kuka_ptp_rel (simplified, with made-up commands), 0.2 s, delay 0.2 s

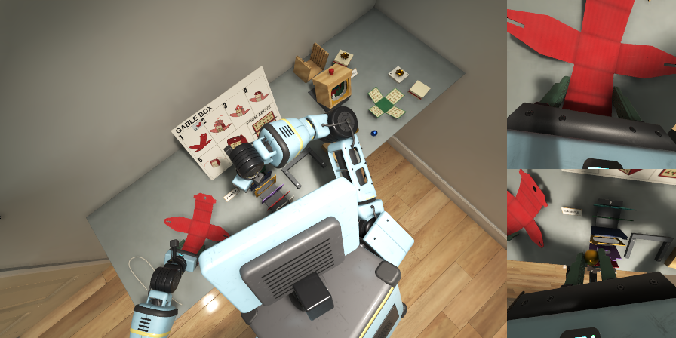R joints 146 35 -83 104 113 -103 65, 460 -138 1024, 0 2 -100, 15 -99 -2, 25. L joints 128 59 -102 118 91 -52 -6, 508 188 819, 22 -44 -87, -89 -46 0, 77. Torso joints 302. Base. Camera 290 -23 1807, 23 -19 -95, -76 -65 -6

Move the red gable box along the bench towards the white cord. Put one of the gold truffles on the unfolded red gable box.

R: PTP_REL {A1 0.38, A2 -8.02, A3 -1.36, A4 -6.77, A5 -2.54, A6 2.56, A7 -3.46}
R: GRIP(23.8)
L: PTP_REL {A1 0.43, A2 0.12, A3 0.45, A4 0.03, A5 0.68, A6 -0.67, A7 -0.15}
L: GRIP(100.2)
SET_torso({t1 0.9})
